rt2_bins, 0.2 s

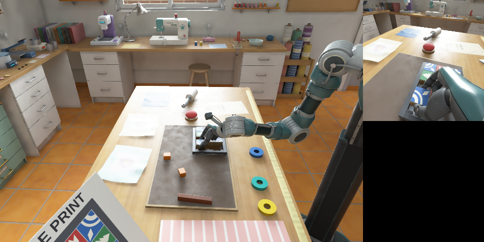R 283 -558 46, 31 -45 -84, -83 -57 0, 23, tips 15 21 124, 14 72 125, 7 45 62, -10 43 56, -22 42 51. Base. Camera 1010 -97 702, -66 -52 -54, -61 79 -2

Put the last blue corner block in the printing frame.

0 128 128 127 128 128 128 192 128 125 128 128 131 128 128 128 128 128 127 128 128 128 128 128 128 128
